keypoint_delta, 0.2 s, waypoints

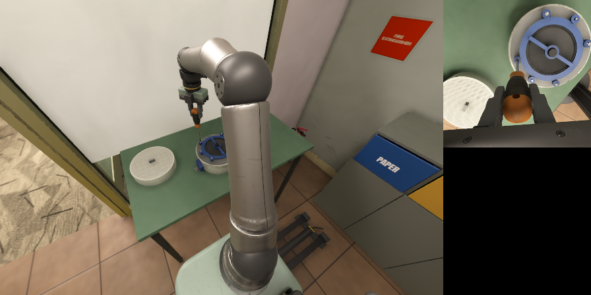R -112 425 602, 0 100 0, 92 0 -40, 31. Base. Camera 723, 0 73 68, 100 0 0

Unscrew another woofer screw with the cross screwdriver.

R501502500506500475494500525
